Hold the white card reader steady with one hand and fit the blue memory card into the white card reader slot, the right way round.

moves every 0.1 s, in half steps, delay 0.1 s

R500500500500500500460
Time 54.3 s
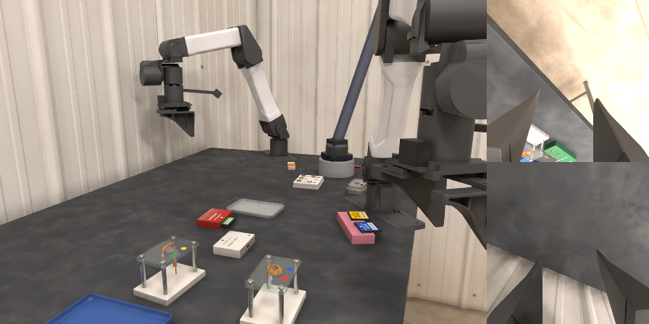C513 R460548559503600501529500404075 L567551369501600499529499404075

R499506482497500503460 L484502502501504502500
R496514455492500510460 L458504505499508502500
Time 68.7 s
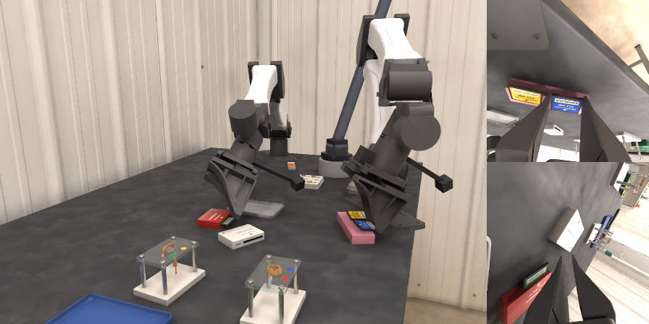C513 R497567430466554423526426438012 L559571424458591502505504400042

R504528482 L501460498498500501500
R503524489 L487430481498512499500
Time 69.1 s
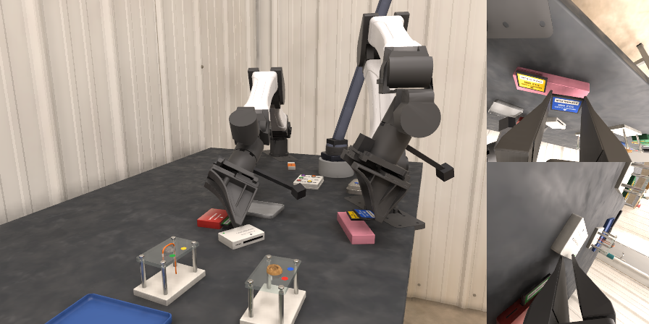C513 R497570427466554423526427437012 L558564423459591504501505400042

R510562516516500498500 L417438444499562498500
R511586532524498496500 L402460450499566498500
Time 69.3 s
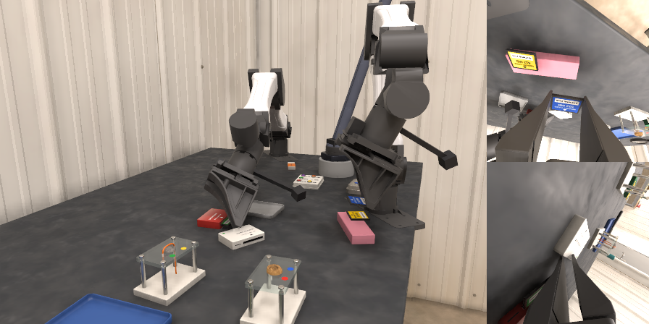C513 R497571427466554423527427437012 L552556417460591511483504402042

R515612548533498493500 L394476458499566498500
R519624555537498492500 L387490466499564498500
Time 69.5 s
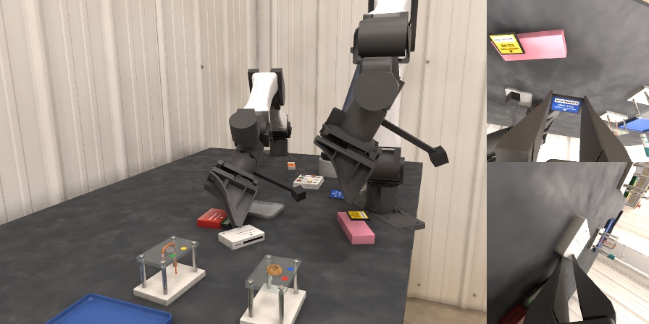C513 R497571427466554423527427437012 L542553412464591519462504407042

R517626556 L379502474499562498500
L384508484500556500500
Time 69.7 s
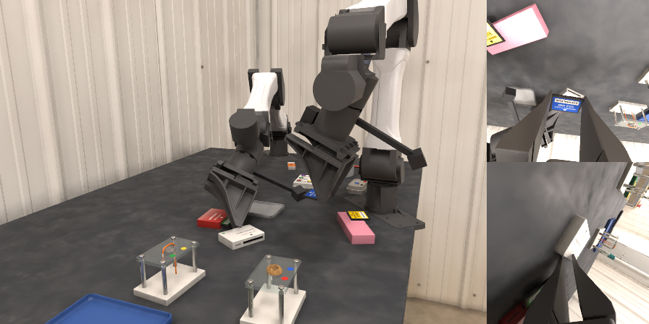C513 R497572427466554423526427437012 L532552409469591526444505417042

L400510496500546500500
L424510502500534500500
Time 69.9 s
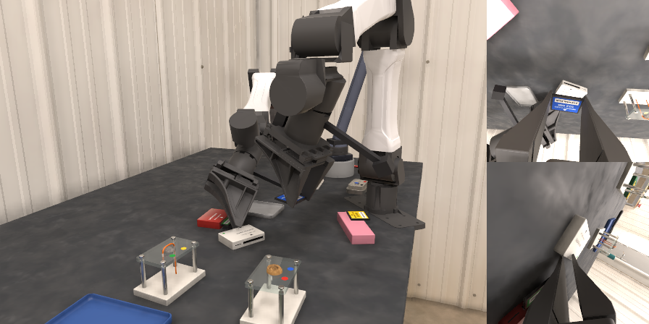C513 R497572427466554423526427437012 L521553408473591531431504428042

L443510503499526498500
L461508502499518498500
